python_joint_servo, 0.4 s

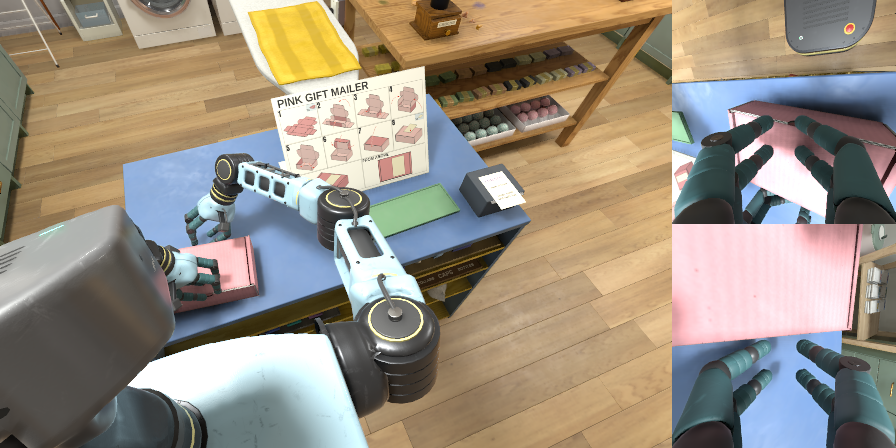R joints 68 13 -82 49 107 -66 -62, 556 9 846, -11 57 -81, 8 82 57, 26, tips 18 -21 131, 19 21 131, -19 21 131, -19 -21 131. L joints 86 36 -105 112 88 -54 -20, 397 13 886, -2 -37 -93, 7 93 -37, 21, tips 19 19 131, 19 -19 131, -19 -19 131, -19 20 131. Torso joints 710. Base. Camera -8 -121 1627, 52 -21 -83, -35 -94 2
right.servo_j([1.182, 0.231, -1.426, 0.862, 1.860, -1.146, -1.087])
right.gripper.move(0.026)
right.move_thumb(0.018, -0.021, 0.131)
right.move_index(0.019, 0.021, 0.131)
right.move_middle(-0.019, 0.021, 0.131)
right.move_ring(-0.019, -0.021, 0.131)
left.servo_j([1.506, 0.624, -1.836, 1.948, 1.529, -0.945, -0.348])
left.gripper.move(0.021)
left.move_thumb(0.019, 0.019, 0.131)
left.move_index(0.019, -0.019, 0.131)
left.move_middle(-0.019, -0.019, 0.131)
left.move_ring(-0.019, 0.020, 0.131)
torso.move(0.710)
base.move(0.000, 0.000, 0.000)

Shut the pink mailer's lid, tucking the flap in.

right.servo_j([1.181, 0.229, -1.425, 0.858, 1.861, -1.147, -1.090])
right.gripper.move(0.025)
right.move_index(0.019, 0.022, 0.131)
left.servo_j([1.495, 0.619, -1.841, 1.937, 1.525, -0.937, -0.353])
left.move_index(0.019, -0.020, 0.131)
left.move_middle(-0.019, -0.019, 0.132)
left.move_ring(-0.019, 0.020, 0.132)
